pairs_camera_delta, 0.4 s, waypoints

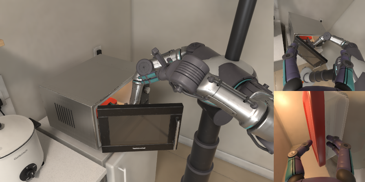R -159 101 1145, -82 4 58, 29 89 36, 28, tips 0 -20 96, 8 19 97, -8 19 97. L 53 -60 579, -31 -16 94, 79 -59 16, 83, tips 0 50 96, 8 -49 97, -8 -49 97. Camera 1671, 1 -84 -54

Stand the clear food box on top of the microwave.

R: position x=+0 y=-1 z=+1 rotation rx=+0.0 ry=+0.4 rz=+0.3 grip=-14 thumb thumb_x=+0 thumb_y=+7 thumb_z=+0 index index_x=+0 index_y=-9 index_z=+0 middle middle_x=+0 middle_y=-8 middle_z=+0 | L: position x=+0 y=+0 z=-1
